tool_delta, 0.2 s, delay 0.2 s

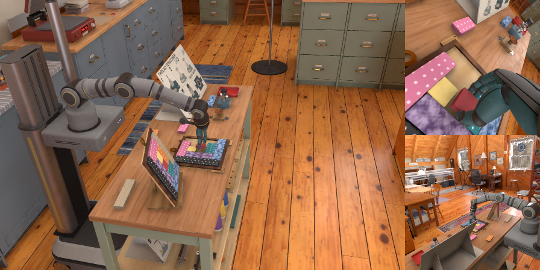R -54 971 1394, -9 95 -28, 22 30 93, 35, tips 13 13 104, 18 60 105, 3 61 105. Base. Camera 1796, -3 55 83, 100 5 0

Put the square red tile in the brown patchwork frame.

R499504517500500500485t501514497i500491498m500494498
